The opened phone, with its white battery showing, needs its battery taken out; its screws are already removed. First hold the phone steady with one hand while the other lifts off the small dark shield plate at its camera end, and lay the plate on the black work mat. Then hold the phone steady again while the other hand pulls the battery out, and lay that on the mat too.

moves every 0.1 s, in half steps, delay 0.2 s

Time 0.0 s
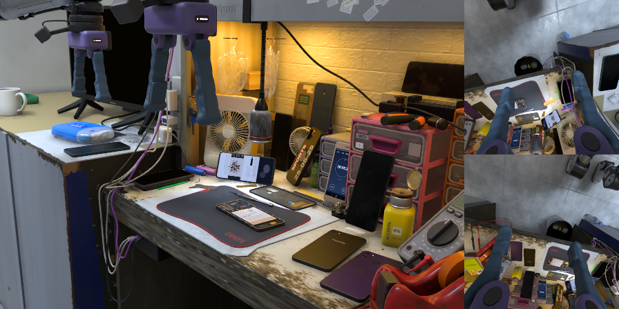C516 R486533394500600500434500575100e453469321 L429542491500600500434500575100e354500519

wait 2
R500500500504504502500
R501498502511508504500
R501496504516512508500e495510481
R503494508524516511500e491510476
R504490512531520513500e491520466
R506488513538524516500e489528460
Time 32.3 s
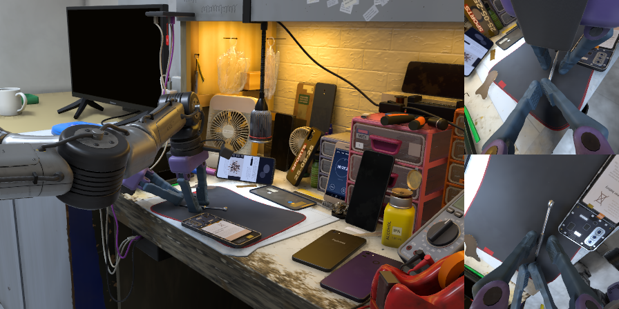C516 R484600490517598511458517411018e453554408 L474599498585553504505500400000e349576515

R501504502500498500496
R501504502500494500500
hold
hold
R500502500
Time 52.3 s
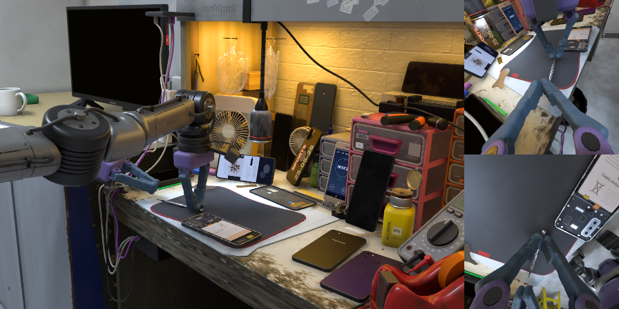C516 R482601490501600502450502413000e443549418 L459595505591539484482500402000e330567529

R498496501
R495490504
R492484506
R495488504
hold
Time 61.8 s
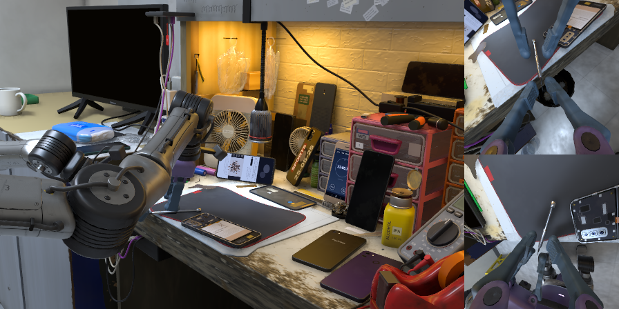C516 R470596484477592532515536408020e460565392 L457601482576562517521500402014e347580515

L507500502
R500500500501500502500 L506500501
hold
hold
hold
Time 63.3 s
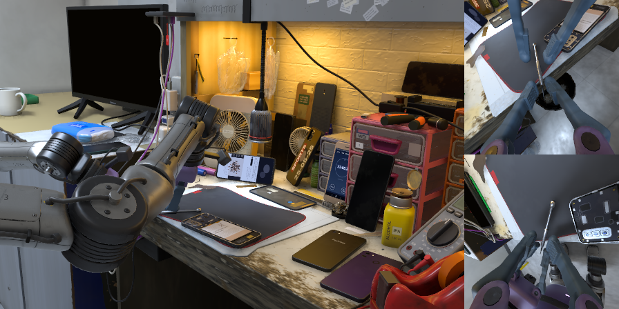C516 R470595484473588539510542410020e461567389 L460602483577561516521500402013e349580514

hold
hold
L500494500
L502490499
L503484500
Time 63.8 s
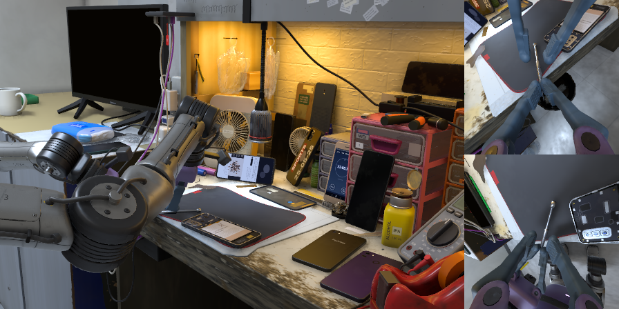C516 R470595484473588539510542410020e461567389 L460602483577561516521500402000e349580514

L501482502
L501480502
L503482500
L503488500
L501492502
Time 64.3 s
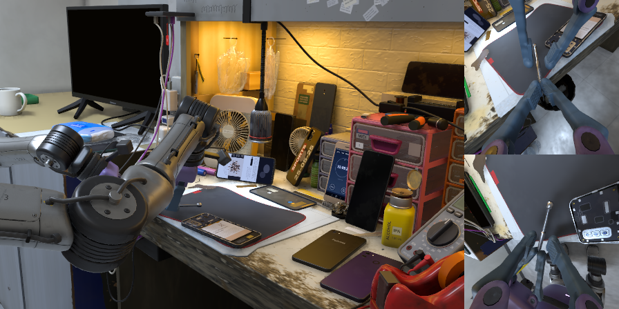C516 R470595484473588539510542410020e461567389 L460598483577561516521500402000e350578514

hold
L500498500
hold
hold
R498502504507500492500
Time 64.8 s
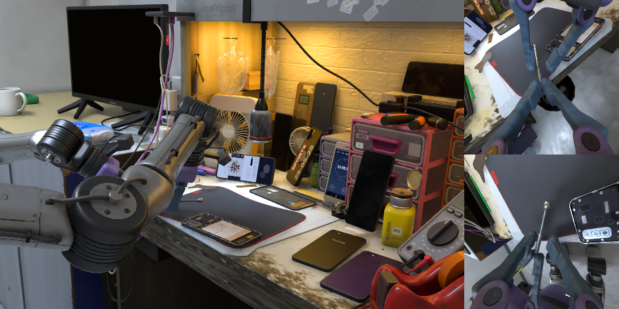C516 R470595484473588539510542410020e461567389 L461595483577561516521500402000e350577514

R498506507513498484500
R499506508513496484500
R499506508510498487500 L500500500
R499504506507498492500
R498502501503498498500
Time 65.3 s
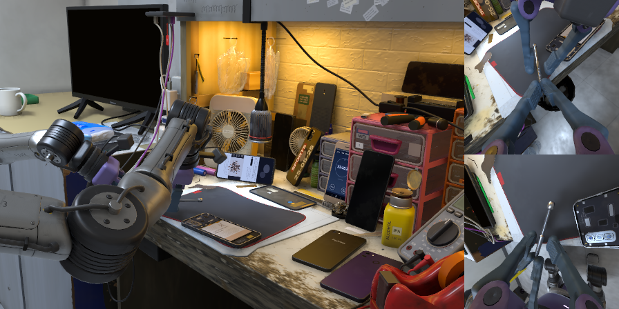C516 R470596485480587544515548413020e462569386 L461595483577561516521500402000e350577514

R500500500502500499500
R500500500
hold
hold
R500500500500500500480
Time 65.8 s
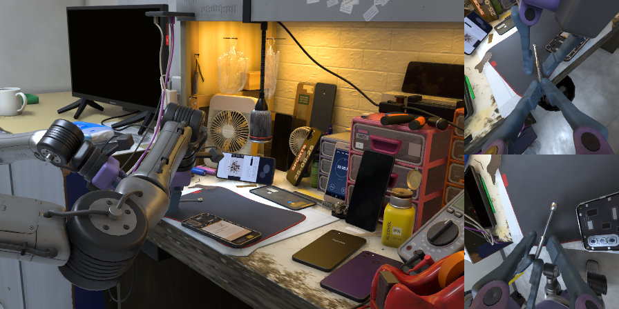C516 R470597486483586547518550415020e462570385 L461595483577561516521500402000e350577514

hold
hold
hold
hold
hold
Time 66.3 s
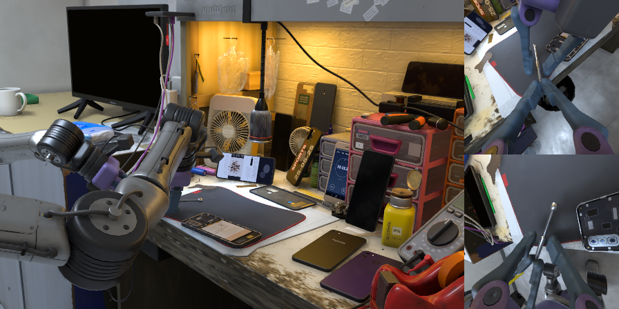C516 R470597486483586547518550415020e462570385 L461595483577561516521500402000e350577514

hold
hold
hold
hold
R500498500500500500511
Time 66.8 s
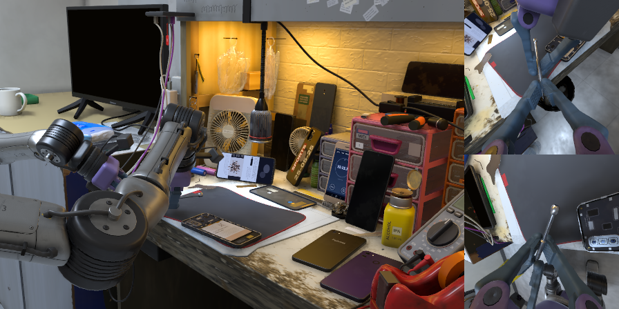C516 R469597486483586547518550415000e462570385 L461595483578561516520500402000e350577514

hold
hold
hold
hold
hold
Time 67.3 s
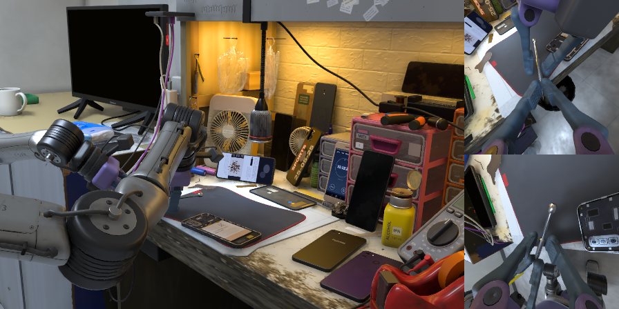C516 R469597486483587547518550415017e462570385 L461596483577561517521500402000e350577514

hold
hold
R502494496
R502490493
R502490496
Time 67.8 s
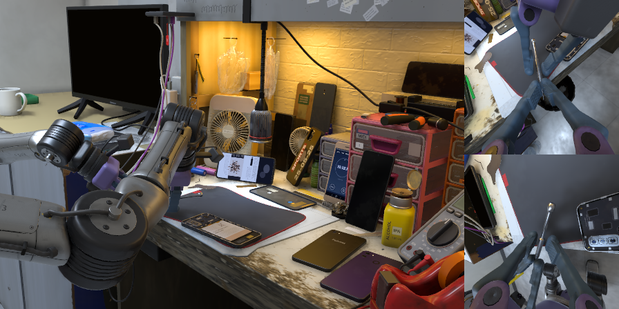C516 R469597486483586547518550415017e462570385 L461595483577561516521500402000e350577514

hold
R500498500
hold
hold
hold
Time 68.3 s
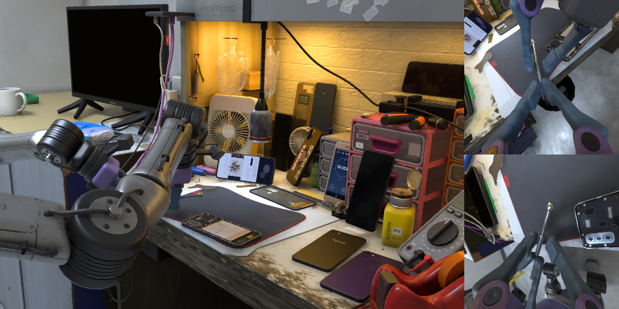C516 R470595485483586547518550415017e462570384 L461595483577561516521500402000e350577514

R500500500503502488500
R500498503505504478500
R500498503504502479500
R500500503503502485500
hold
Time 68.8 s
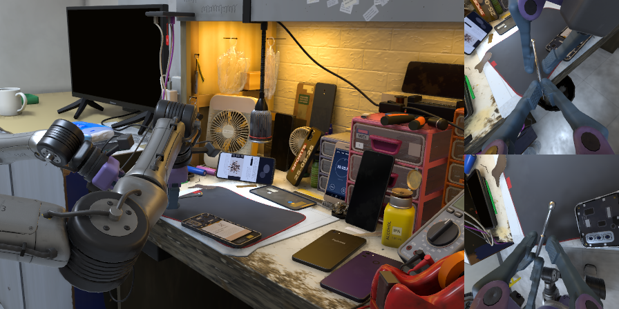C516 R470595486491587549521550416017e463570383 L461595483577561516521500402000e350577514

hold
hold
R500500500500500500483
hold
hold
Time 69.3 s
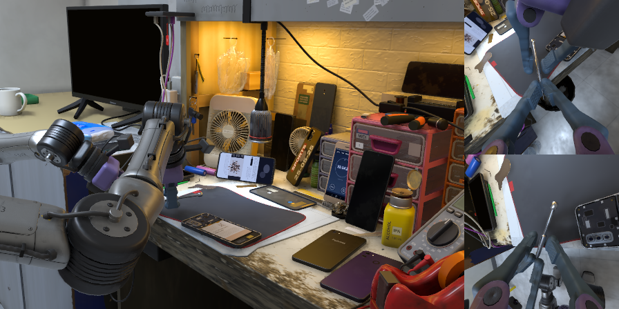C516 R470595486498586551523550416017e463570382 L461595483577561516521500402000e350577514

hold
hold
hold
hold
hold
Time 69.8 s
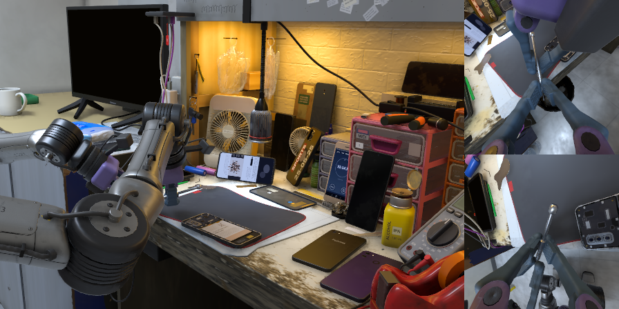C516 R470595486498586550524550416000e463570382 L461595482578561516519500402000e350577514

R499496498500500500511
hold
hold
hold
R499500498498496504500
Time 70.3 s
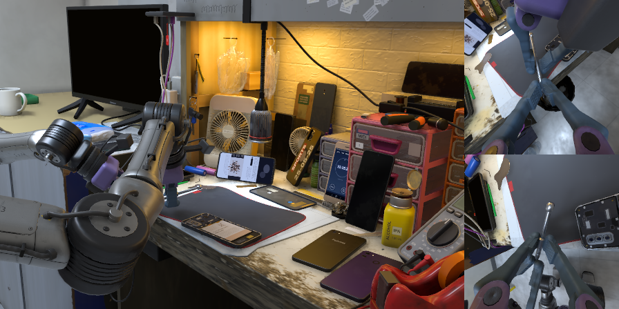C516 R470595486498586550524549416016e463570382 L461595483577561516520500402000e350577514

R499498498497490510500
R497496500494486515500
R497494500492484519500
R499494498492484519500
R499496498495486517500
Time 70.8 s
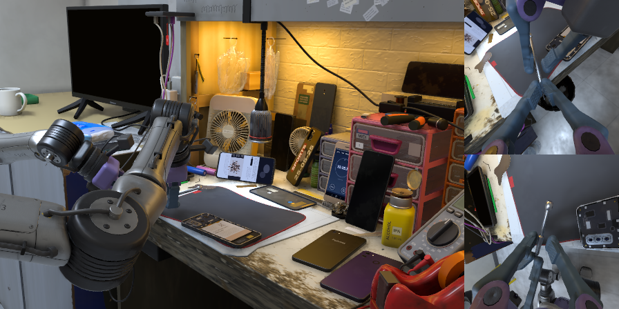C516 R469594486489587548526549417017e463569384 L461595483577561517521500402000e350577514

R499496498496490511500
R499498498498494507500
hold
hold
hold
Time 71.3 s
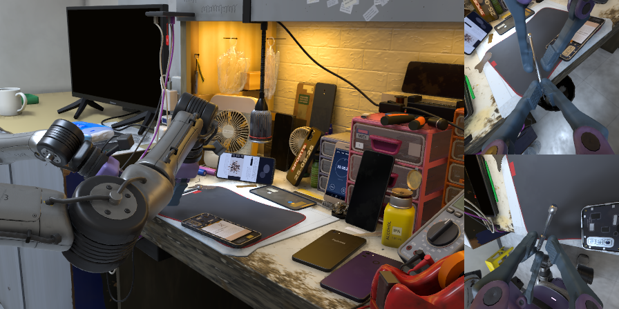C516 R469593485473587542528549417017e462567389 L461595483577561516521500402000e350577514

R500500500500500500483
hold
hold
hold
hold
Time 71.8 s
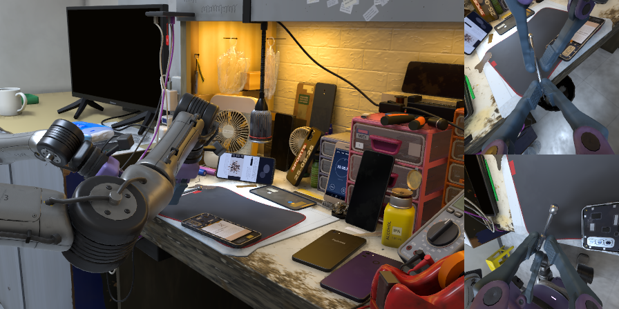C516 R469593485472587541529549418007e462567389 L461595483577561516521500402000e350577514

hold
L500500500500500500510
L500500500500500500508
hold
hold
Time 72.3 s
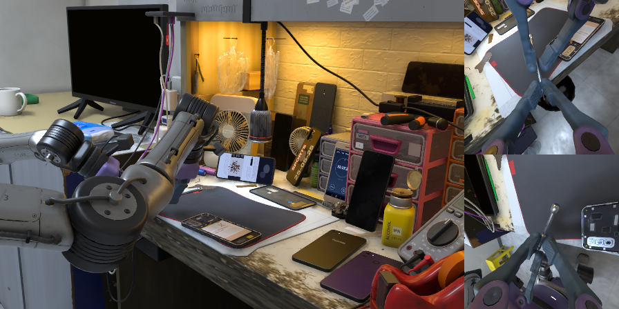C516 R469593485472587541529549418006e462567389 L461595483577561516521500402000e350577514

R508498501
R522494505
R532492502499506496500
R541490493500512490500
R540490483502520483500
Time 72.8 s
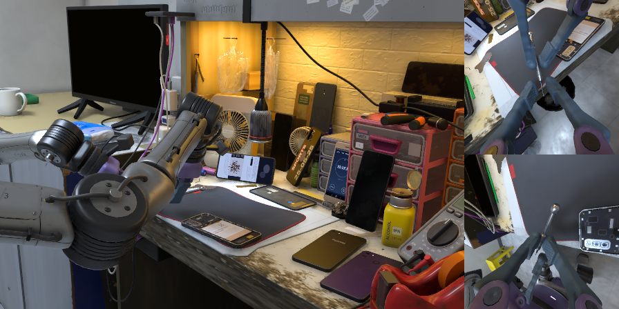C516 R471592486472586541529549418006e461565390 L461595483577561516521500402015e350577514

R536492474502526480500
R532494469501528479500
R531492468501528479500
R531492468501528479500e515494458
R531494468500528477500
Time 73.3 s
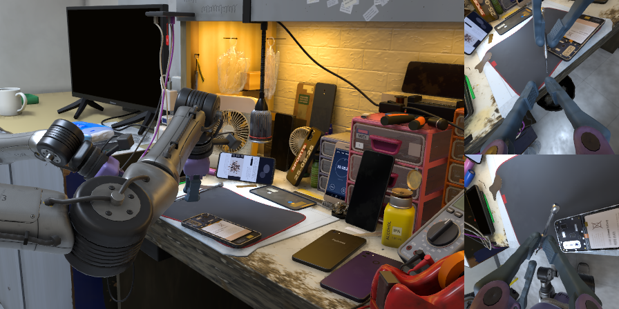C516 R481590482491589545520546414006e465565382 L461595483577561516521500402014e350577514

R531492468500528477500 L513498497499502498500
R531492468501528479500 L537494491499508496500
R532492467501528479500 L552492489502512493500
R529492466500528477500 L557490488502512493500
R529490466500530477500 L557490488501512492500e531484481
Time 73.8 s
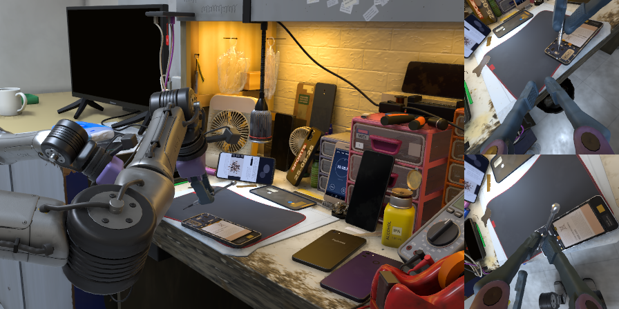C516 R489588473522587544506544411006e468564371 L463595483578561515519500402014e352577513

R532492467501530479500 L557490488501512492500e529484479
R526496472501524482500 L548496490501510492500e522492480
R517502479500516487500 L537504491501508494500
R511506488498510491500 L525508496
R508508491498508494500 L512504498500502497500
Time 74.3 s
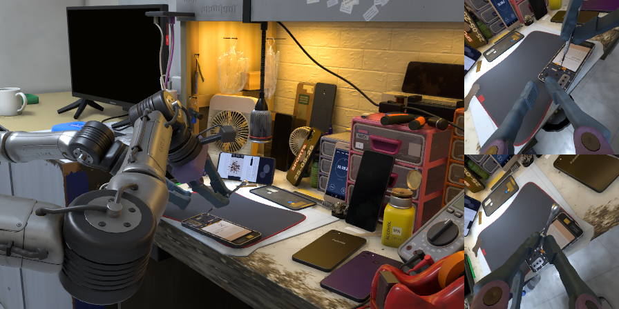C516 R498586463552578534490546412006e469564366 L480593479584554506507500400014e360573507

R505506493499506496500 L503502498
R502504496500504497500
hold
hold
hold
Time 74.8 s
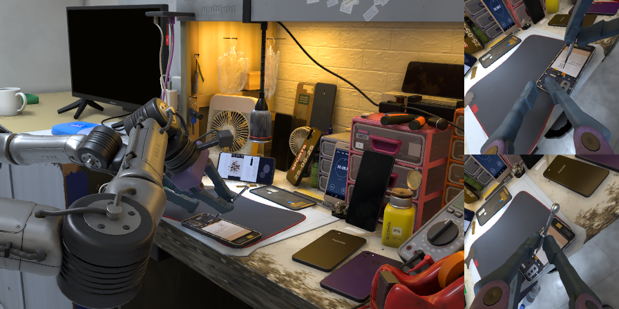C516 R500587460559575530486546412006e469564366 L483594479585553504505500400014e362573505

hold
R501502504 L503510500500500500486
R502504506500498500500 L506518501500498500500
R502506506 L504518502
R501506504 L501512502
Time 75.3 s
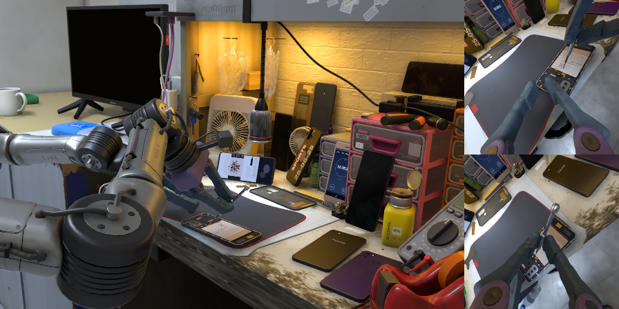C516 R500587460559575530486546412006e468564366 L483594479585553504505500400014e362574505

R498506504 L500510500
L502510499
R498502501 L502514499
R500502500 L503516500
hold
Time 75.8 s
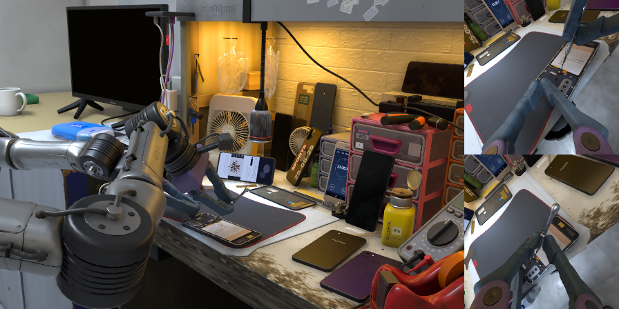C516 R500589462559575530486546412006e468565367 L484598479585552505506501400000e362575504

hold
hold
hold
hold
R503502500
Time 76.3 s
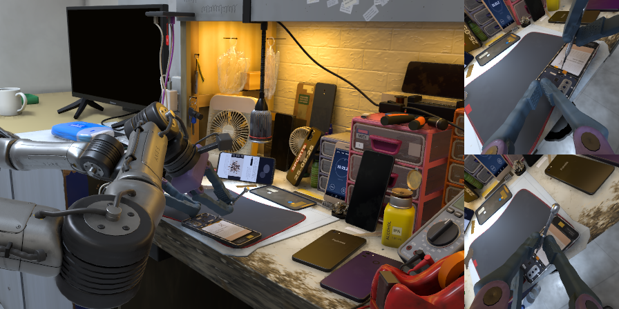C516 R500589462559575530486546412006e468565367 L484598479585552505506500400000e362575504

hold
hold
R501502502
hold
hold
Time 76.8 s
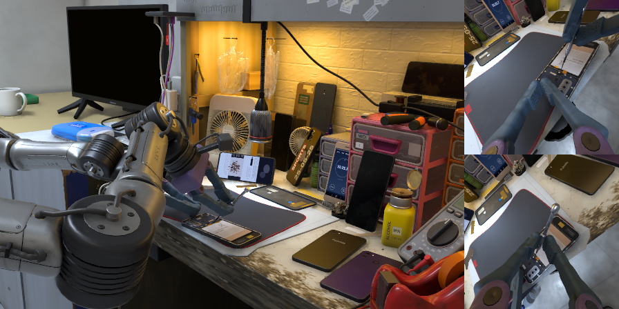C516 R500589462559575530486546412006e468565367 L484598479585552505506500400000e362575504

R500504503
R498508504
R498508504
R495506504
R494508505
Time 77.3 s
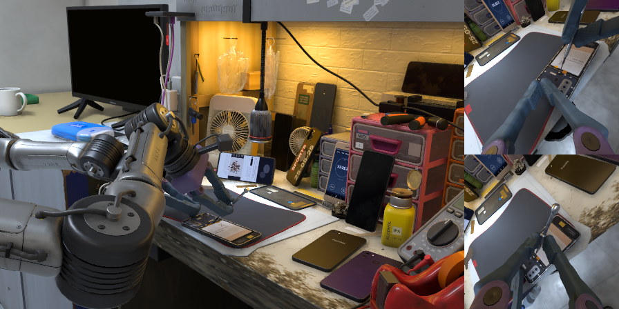C516 R500590462559575530486546412006e468565367 L484598479585552505506500400000e362575503

R493508508
R495508507
hold
hold
R493504508496492488500
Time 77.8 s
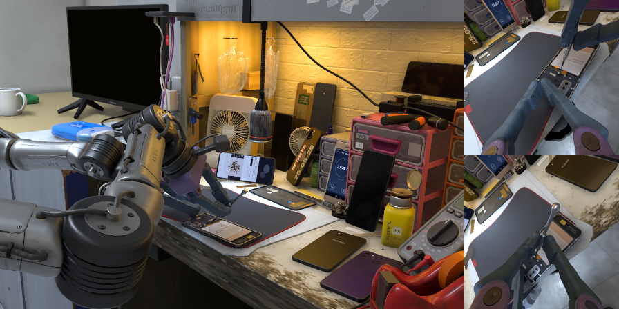C516 R499590463560574530486546412006e468566368 L484598479585552505506500400000e362575503

R492500509493488478500
R495504507497492490500
R501510502505500506500
R504516499512506521500
R506520498514508530500
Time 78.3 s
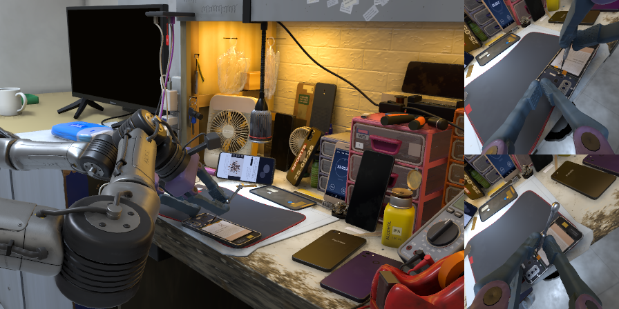C516 R498589464565569531495545411006e468566368 L484598479585552505506500400000e362575503

R506520498515508534500
R503520498515508534500
R503520498515508534500
R502520499512508534500
R500518500507508535500
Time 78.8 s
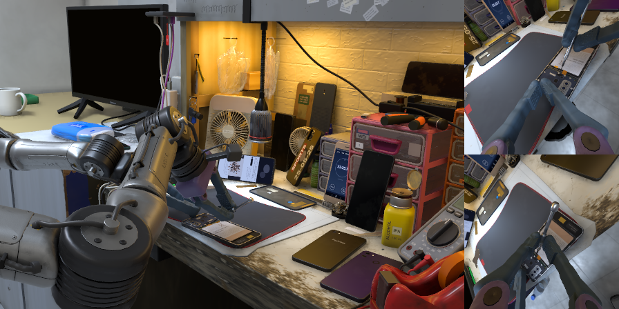C516 R501592462548580536476552418006e468568365 L484598479585552505506500400000e362575504

R498516501501510537500
R498514501499510537500
R498512504500508536500
R498510504499506531500
R497506505498504530500
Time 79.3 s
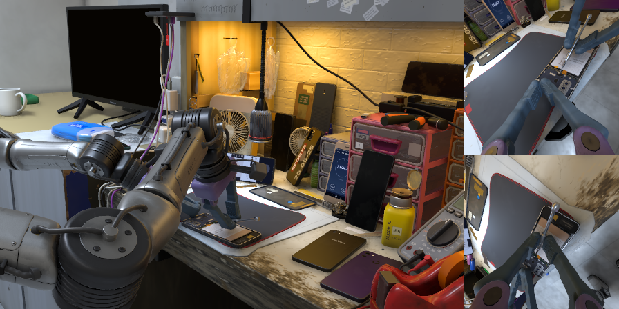C516 R502596461523590537453544424006e467568366 L484598479585552505506500400000e362575504

R497504505497504528500
R495504504497504525500
R497504505499504524500
R497502505499502524500
R495500507497500522500
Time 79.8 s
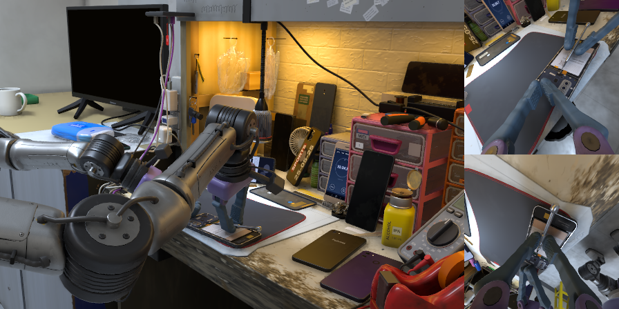C516 R502598460500594534439527425006e467567373 L484598479585552505506500400000e362575504

R495500507497500522500
R495500507499500524500
R493502508498500527500
R493502508499500521500
R493502508500500513500
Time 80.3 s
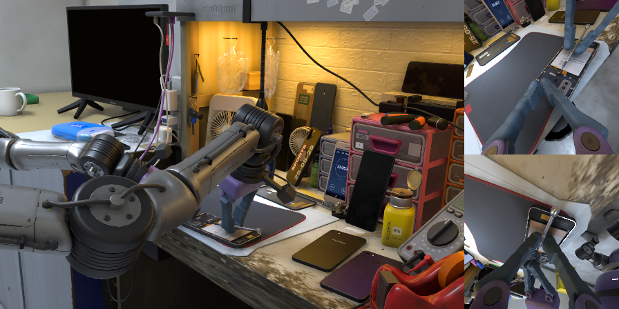C516 R502598460480593531434511426006e466563380 L484598479585552505506500400000e362575504

hold
hold
R495502507491498489500
R497502505481500479500
R498504504477500475500
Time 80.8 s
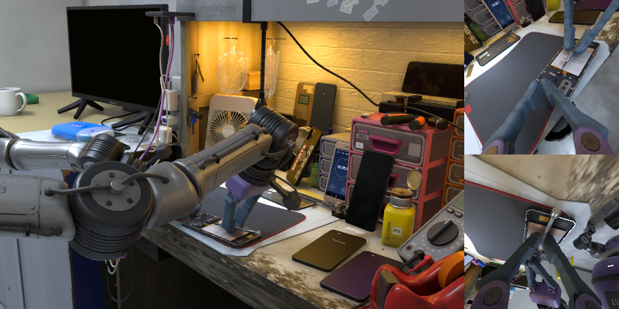C516 R502598460471591530433503426006e465561385 L484598479585552505506500400000e362575504

R500506503478500476500
R500502503
R499500506500498500500
R498500507509498511500
R497498505514500517500
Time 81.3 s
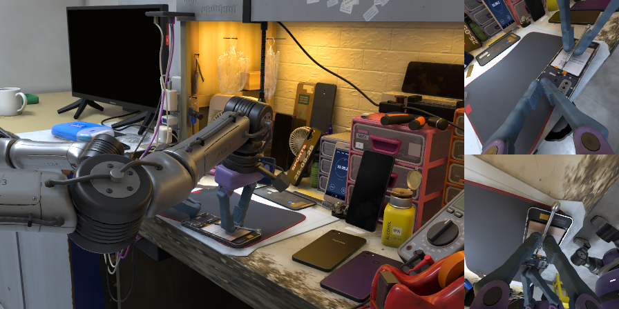C516 R502598460489598515433504426006e464559387 L484598479585552505506500400000e362575503

R495500507517500518500
R495502507517498518500
R493502508517498518500
R492502509514500514500
R492502509507500509500
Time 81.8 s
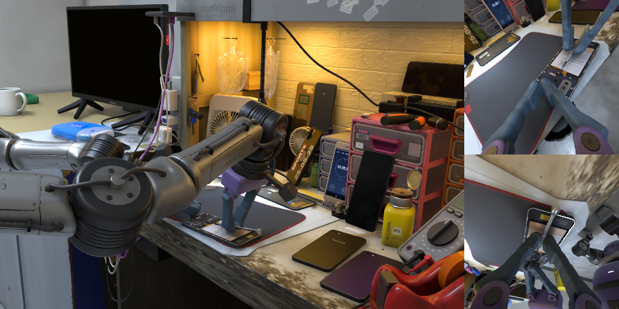C516 R502598460477594525434503425006e464560386 L484598479585552505506500400000e362575504

R493502511505500506500
L500516500
hold
R493502508501498502500
hold
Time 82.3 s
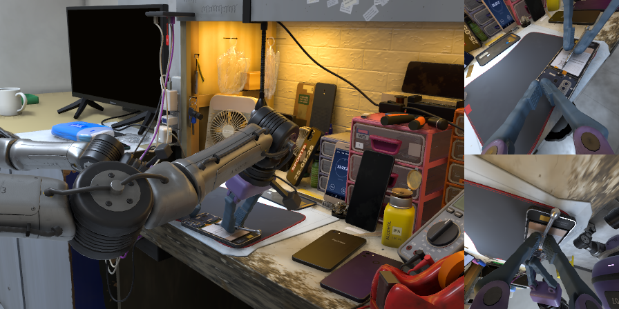C516 R501598461470590531433503426006e464561385 L484598479585552505506501400000e362575504

hold
R495502507
R497502505
R498502504 L500512500
R500502503 L499508498
